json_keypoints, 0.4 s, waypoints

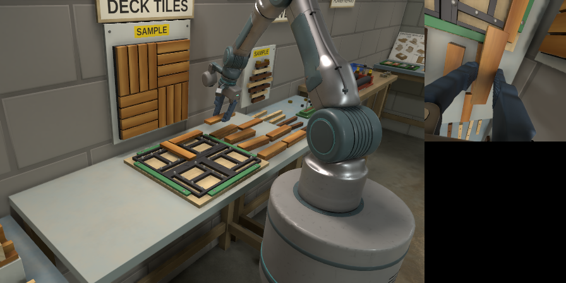R 611 -244 100, 28 -1 -96, 96 0 28, 34. Base. Camera -194 740 582, 58 -69 -43, -75 -66 5
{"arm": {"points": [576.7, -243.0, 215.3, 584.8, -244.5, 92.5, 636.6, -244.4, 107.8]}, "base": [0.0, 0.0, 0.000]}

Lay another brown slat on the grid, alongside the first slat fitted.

{"arm": {"points": [578.9, -126.8, 202.2, 592.2, -127.8, 80.6, 637.3, -127.5, 94.7]}, "base": [-0.1, 0.0, 0.000]}
